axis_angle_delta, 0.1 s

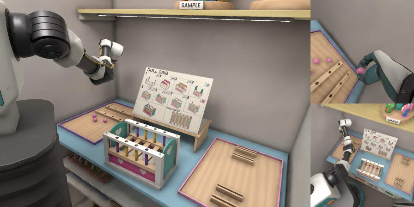R 593 -453 235, 10 -13 -99, 72 69 -2, 18, tips 15 28 124, 24 60 126, 6 63 125, -10 43 56, -22 42 51. Base. Camera -610 -190 601, 81 -43 -40, -45 -89 3

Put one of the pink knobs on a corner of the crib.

position: -0.1 0.1 1.4; gripper: 0.4; thumb: 0.1 1.0 -0.2; index: -0.2 -0.5 -0.2; middle: 0.0 -0.6 -0.2; ring: 0.0 0.0 0.0; little: 0.1 -0.1 0.1
